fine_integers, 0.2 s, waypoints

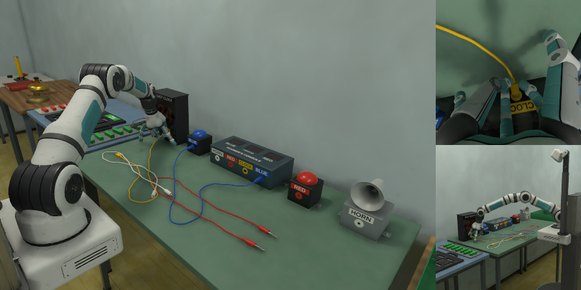R 664 463 33, 26 7 -96, 87 41 26, 9, tips 0 1 144, 89 -28 145, 17 18 146, -11 2 146, -98 -32 141. Base. Camera -67 -646 582, 65 64 -41, 70 -71 2
66386,46308,3259,15862,24784,2948,876,0,105,14410,8921,-2850,14481,1731,1828,14612,-1068,228,14644,-9842,-3229,14099,0,0,0

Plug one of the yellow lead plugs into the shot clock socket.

66933,46287,3895,15160,23804,3860,496,0,1305,13610,8933,-2844,14473,731,928,14012,432,-572,13744,-9909,-3244,14089,13,0,-2
